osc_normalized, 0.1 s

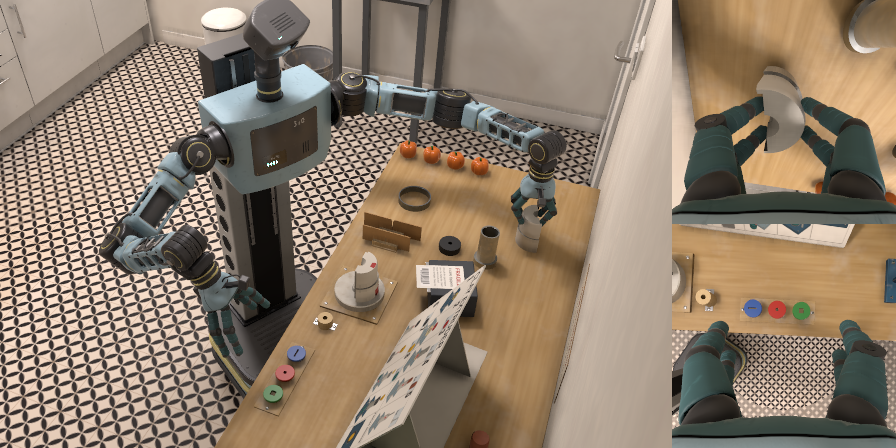R 512 -357 167, 41 28 -87, 57 -82 0, 112, tips 19 -66 131, 19 66 131, -19 66 131, -19 -66 131. L 566 460 87, 0 0 -100, -69 -73 0, 33, tips 18 24 130, 19 -25 130, -19 -25 130, -19 25 131. Base. Camera 1392 -738 1291, -61 43 -67, 58 81 -1

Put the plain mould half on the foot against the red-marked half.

[0.000, 0.000, 0.000, 0.000, 0.000, 0.000, -1.00, 0.000, 0.000, 0.000, 0.000, 0.000, 0.000, 0.000, 0.000, 0.000, 0.000, 0.000, 0.000, -0.002, 0.001, 0.023, 0.000, 0.000, 0.000, 0.73, 0.000, -0.033, -0.021, 0.000, 0.042, -0.035, 0.000, 0.041, -0.034, 0.000, -0.043, -0.037, 0.000, 0.000, 0.000]
